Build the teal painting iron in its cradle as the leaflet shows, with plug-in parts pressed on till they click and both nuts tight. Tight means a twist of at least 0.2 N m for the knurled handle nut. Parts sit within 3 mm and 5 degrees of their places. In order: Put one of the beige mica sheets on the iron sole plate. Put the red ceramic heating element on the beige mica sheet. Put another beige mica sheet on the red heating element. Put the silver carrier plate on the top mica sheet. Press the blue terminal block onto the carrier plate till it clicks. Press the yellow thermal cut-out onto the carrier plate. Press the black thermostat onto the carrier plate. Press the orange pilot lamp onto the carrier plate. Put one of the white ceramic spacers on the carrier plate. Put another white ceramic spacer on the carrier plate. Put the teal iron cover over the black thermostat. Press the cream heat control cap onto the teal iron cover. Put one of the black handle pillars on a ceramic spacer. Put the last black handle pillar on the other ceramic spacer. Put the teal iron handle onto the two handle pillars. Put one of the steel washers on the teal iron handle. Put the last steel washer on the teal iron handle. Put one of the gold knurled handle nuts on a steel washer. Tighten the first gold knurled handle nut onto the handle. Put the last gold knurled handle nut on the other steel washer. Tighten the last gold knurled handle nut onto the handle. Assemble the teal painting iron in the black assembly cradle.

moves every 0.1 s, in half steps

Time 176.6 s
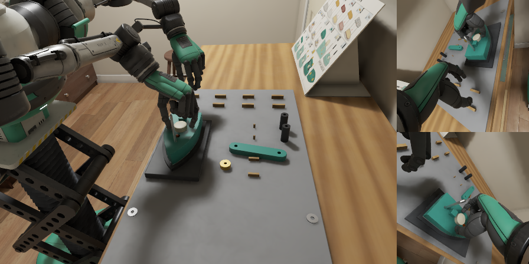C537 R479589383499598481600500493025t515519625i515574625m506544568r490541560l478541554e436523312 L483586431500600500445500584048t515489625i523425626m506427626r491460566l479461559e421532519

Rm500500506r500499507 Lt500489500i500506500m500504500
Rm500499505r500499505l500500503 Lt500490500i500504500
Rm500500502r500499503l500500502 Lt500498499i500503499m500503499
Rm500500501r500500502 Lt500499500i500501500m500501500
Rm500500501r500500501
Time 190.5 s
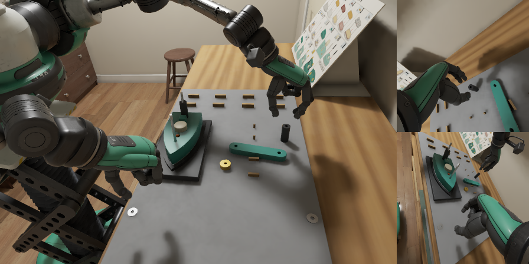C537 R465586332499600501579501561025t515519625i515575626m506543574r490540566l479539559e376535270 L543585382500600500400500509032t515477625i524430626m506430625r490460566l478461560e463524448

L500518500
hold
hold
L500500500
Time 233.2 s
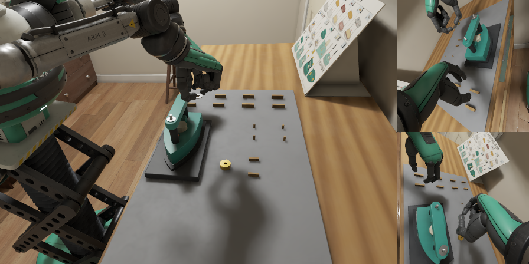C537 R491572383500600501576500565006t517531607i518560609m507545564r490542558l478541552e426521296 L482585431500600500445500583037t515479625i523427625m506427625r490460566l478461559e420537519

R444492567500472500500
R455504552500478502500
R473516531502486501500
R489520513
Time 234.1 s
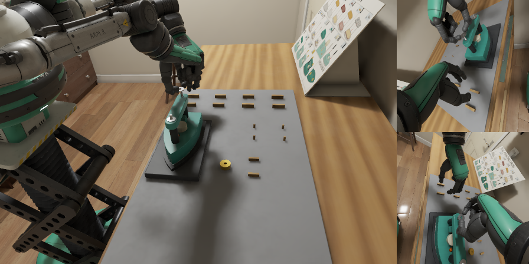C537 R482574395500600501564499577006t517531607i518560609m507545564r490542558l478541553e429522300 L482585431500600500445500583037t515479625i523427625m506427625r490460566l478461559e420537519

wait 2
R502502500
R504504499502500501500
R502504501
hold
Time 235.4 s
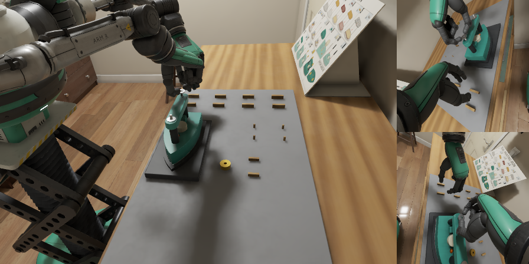C537 R482576395499600502564499577006t517531607i518560609m507545564r490542558l478541552e429523300 L482585431500600500445500583037t515479625i523427625m506427625r490460566l478461559e420537519

R500504500
R500504500
R500502500
hold
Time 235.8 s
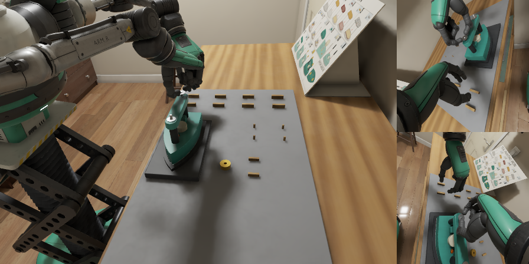C537 R482577395499600502564499577006t517531607i518560609m507545564r490542558l478541552e429523300 L482585431500600500445500583037t515479625i523427625m506427625r490460566l478461559e420537519

hold
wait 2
R500504498
R500508500
R500510500
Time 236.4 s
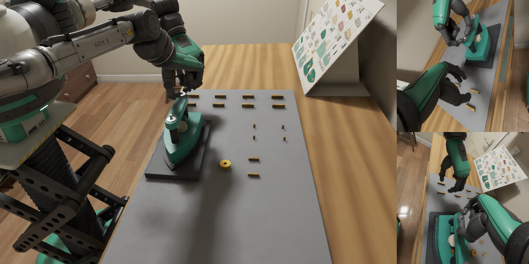C537 R482578395499600502564499577006t517531607i518560609m507545564r490542558l478541552e429524300 L482585431500600500445500583037t515479625i523427625m506427625r490460566l478461559e420537519

R500510500
hold
hold
hold
Rt500502499i501497498 Lt500499500i500501500m500501500
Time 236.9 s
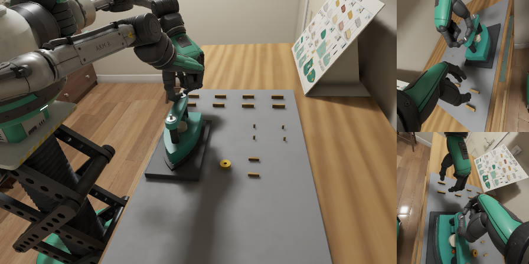C537 R482579395499600502564499577006t517531607i518560609m507545564r490542558l478541552e429525300 L482585431500600500445500583037t515479625i523427625m506427625r490460566l478461559e420537519

Rt500499500i500499500
Ri500501500
Rt500498500i500502500
Rt500497500i499504500
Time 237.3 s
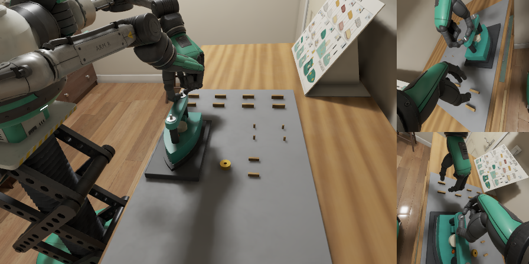C537 R482579395499600502564499577008t517530607i518561609m507545564r490542558l478541552e429525300 L482585431500600500445500583035t515479625i523428625m506428625r490460566l478461559e420537519

Rt500493499i499509499m500499505r500498503l500499502
Ri499509499m500500506r500497504
Rm500500506r500499506l501497503
Ri500502500m500500505l501498503
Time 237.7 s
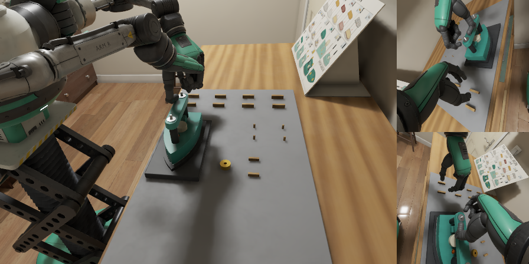C537 R482579395499600502564499577019t517523606i517570608m507544570r490539563l479539555e429525300 L482585431500600500445500583035t515479625i523428625m506428625r490460566l478461559e420537519

Rm500499504r500501503
Rt500501500r500500502l500500502
Rm500500502r500500502
R497488497l500500502 L502492493
R495470489e490484492 L507482480500502500500
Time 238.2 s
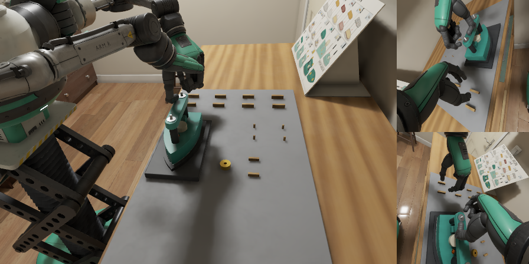C537 R482578395499600502564499577018t517524606i517570608m506544574r490540566l479538558e429524299 L482585430500600500445500583035t515479625i523428625m506428625r490460566l478461559e421537519

R489462464500504500500e473482472 L514478455500504500500
R483468428500508498500l500501501e449490444 L521482427500504500500e567482463
R474482401500510500500e432504430 L527490409500506500500
R472492392500510500500e421510429 L531494400
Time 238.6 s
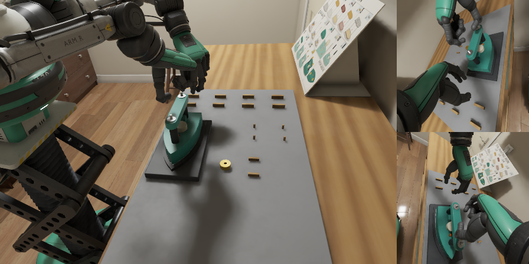C537 R479572382500600502567498574017t517524606i517570608m506544574r490540566l478539559e420522290 L487581417500600500448500585035t515479625i523428625m506428625r490460566l478461559e434533511

R469504390499510502500e416514434 L531502400500506498500
R470510392498510500500 L530506402500506498500
R470514392498510500500 L530510402500506498500
R472516392498510500500 L532512402500504498500
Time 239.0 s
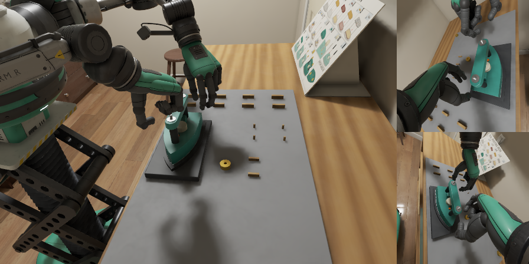C537 R472573360500600502573498569017t517524606i517570608m506544574r490540566l478539560e401527277 L493582397500600500451499587035t515478625i523428625m506428625r490460566l478461559e450532495

R472522394499510502500 L532518402498504499500e553502413
R473528396499510502500 L532520402498506499500e546504411
R473532408499510502500 L531524406500506498500e539510408
R480538427498508500500 L527528409500506498500e532516410
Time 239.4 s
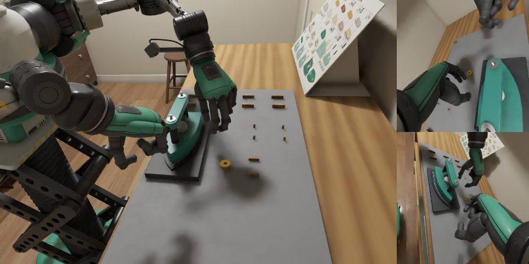C537 R467579338500600501578500563017t517524606i517570608m506544574r490540566l478539560e382533271 L500586376500600501455499589035t515478625i523428625m506428625r490460566l478461559e460533477

R486538452498506500500 L524532422e522518421
R494534477 L520536439498504499500e514520439
R499522494 L515536461
L508532484
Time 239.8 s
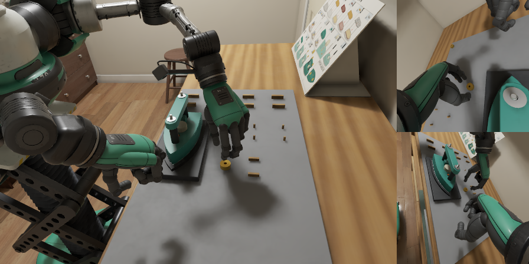C537 R465586332499600501579500561017t517524606i517570608m506544574r490540566l478539560e376535270 L504593363500600500458500591035t515478625i523428625m506428625r490460566l478461559e463537463

L503520497
L498508500
L498502500500500500500
hold
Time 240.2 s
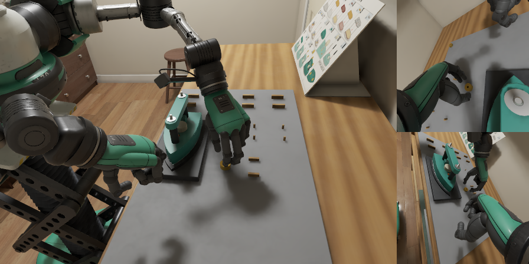C537 R465586332499600500579500561017t517524606i517570608m506544574r490540566l478539560e376535270 L504596362500600500457500590035t515478625i523428625m506428625r490460566l478461559e463539462

R500500500
hold
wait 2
L501508498
L503516495
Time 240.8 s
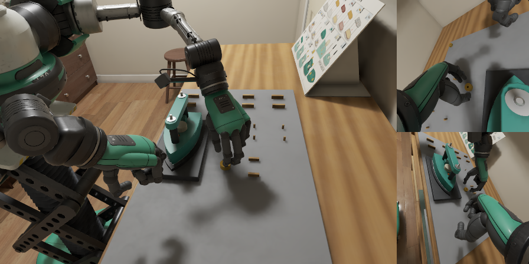C537 R465586332499600500579500561017t517524606i517570608m506544574r490540566l478539560e376535270 L505597362500600500457500590035t515478625i523428625m506428625r490460566l478461559e463539462

L503520495
L502518500
L500516500
L500514500
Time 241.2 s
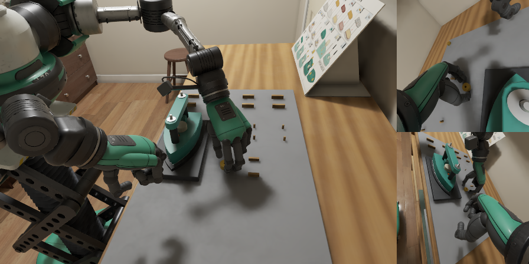C537 R465586332499600500579500561017t517524606i517570608m506544574r490540566l478539560e376535270 L505601361500600500457500590035t515478625i523428625m506428625r490460566l478461559e463541461

hold
hold
hold
Lt500497500i500502500m500503500
Lt500494500i500505500m500505500
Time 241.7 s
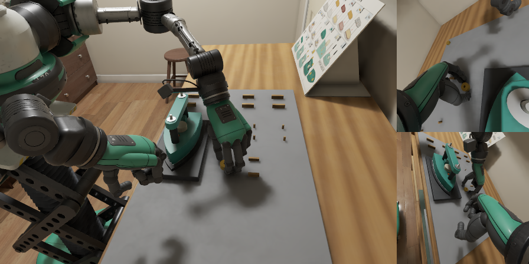C537 R465586332499600500579500561017t517524606i517570608m506544574r490540566l478539560e376535270 L505602361500600500457500590033t515477625i523429625m506430625r490460566l478461559e463542460

hold
Lt500495500i500505500m500505500
Lt500495500i500505500m501505500
Lt499495500i500505500m501505500
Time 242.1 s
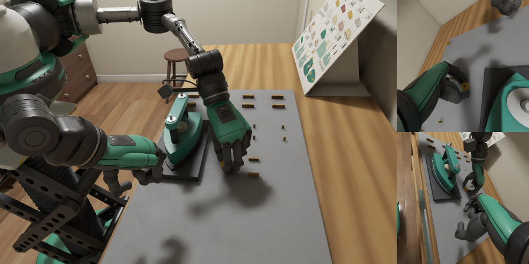C537 R465586332499600500579500561017t517524606i517570608m506544574r490540566l478539560e376535270 L505602361500600500457500590020t516471625i523436625m506436625r490460566l478461559e463542461

Lt499495500i500505500m500505500
Lt500498499i500501500m500501499
Lt501492497i500502499m499503498r500500499l501500499
Lt501486496i499505498m500505497r500500497l501500497
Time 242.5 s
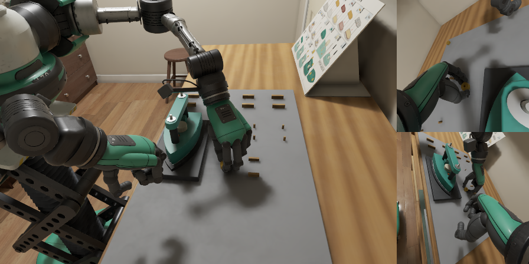C537 R465586332499600500579500561017t517524606i517570608m506544574r490540566l478539560e376535270 L505602361500600500457500590018t515470624i524436625m506436625r490460566l479461559e463541460

L500498500t502484495i499507497m500507497
L500484500t501486496i499507498r500500497
L497466503r500500497l500500498
L489446515500502500500l501500498
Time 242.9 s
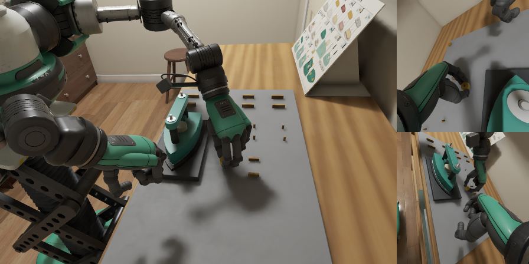C537 R465586332499600500579500561017t517524606i517570608m506544574r490540566l478539560e376535270 L505597362500600500458500591017t515469624i524437625m507436625r490460562l479460556e463540461

L480436529r500500497l501499498e494464536
L470430544500504500500r500500497l500499498
L464432554500504500500
L459434559500504500500r500499497l500500498
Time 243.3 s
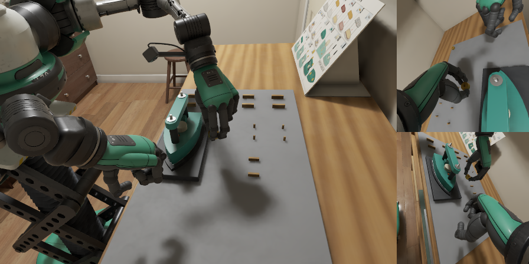C537 R465586332499600500579500561017t517524606i517570608m506544574r490540566l478539560e376535270 L498583371501600499460501591017t515469624i524437625m507436625r490460559l479459553e461534471

L457436562502504501500
L456440564502506501500l500499498
L456442564
L456446566500504500500t502486496r500499499e464476562
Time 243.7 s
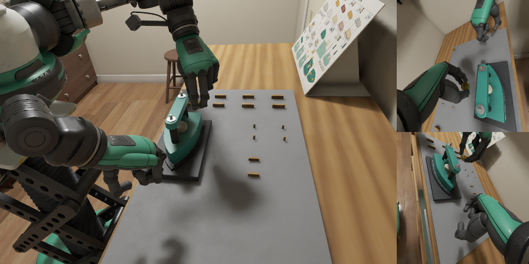C537 R465586332499600500579500561017t517524606i517570608m506544574r490540566l478539560e376535270 L489571384501600500462501593017t515469624i524437625m507436625r490459557l478459551e456529485

L456452566500504500500e461484561
L461468559502504501500e464492554
L466486547502504501500r499498499
L482504527
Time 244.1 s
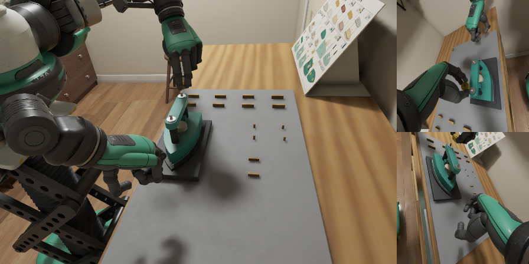C537 R465586332499600500579500561017t517524606i517570608m506544574r490540566l478539560e376535270 L482566395502600500465501594017t516469624i524437625m507437625r490457556l478458551e448527497

L493516512
L499514502
L500504500500500502500
hold
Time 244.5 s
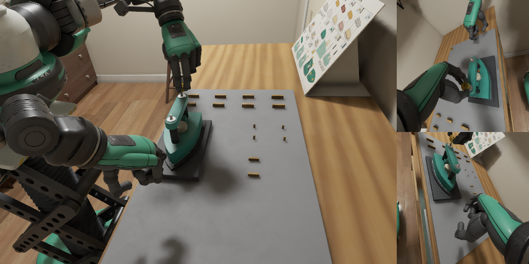C537 R465586332499600500579500561017t517524606i517570608m506544574r490540566l478539560e376535270 L481568396501600500465500594017t516469624i524437625m507437625r490457556l478458551e447528498

hold
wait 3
L498504500496502501500
L499508502495502503500
L499508502
